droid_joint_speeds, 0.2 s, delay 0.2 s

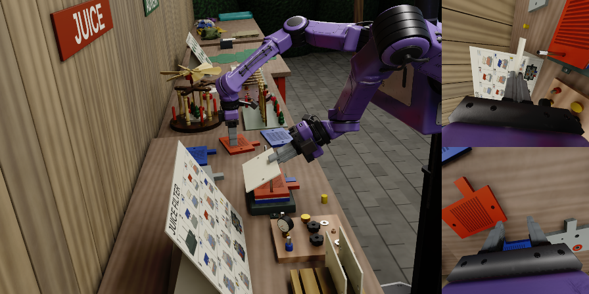R joints 103 53 53 85 -58 -77 55, 546 -352 927, 0 0 -100, 11 99 0, 48. L joints 124 22 38 133 -4 81 20, 503 88 1038, 88 -11 -46, -46 7 -89, 3. Torso joints 832. Base. Camera 761 1123 1548, -10 -91 -40, -99 15 -8

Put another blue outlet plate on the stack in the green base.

[-0.46, -0.48, 0.15, -1.23, 0.40, -0.08, -0.70, 0.48, -0.25, -1.19, -0.06, -0.47, -0.37, 1.27, -0.07, 1.00, 0.002, 0.000, 0.000, 0.00]
